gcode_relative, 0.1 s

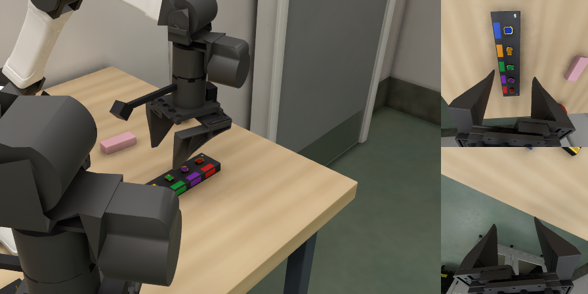R 398 -295 972, -3 2 -100, -5 100 2, 75. L 418 146 925, -5 0 -100, -66 75 3, 75. Camera 604 -558 1400, -11 84 -54, 99 14 2

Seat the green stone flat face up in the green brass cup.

T2 G91 G1 X-0.5 Y5.2 Z16.1 A-0.3 B-1.2 C0.1 S75.0
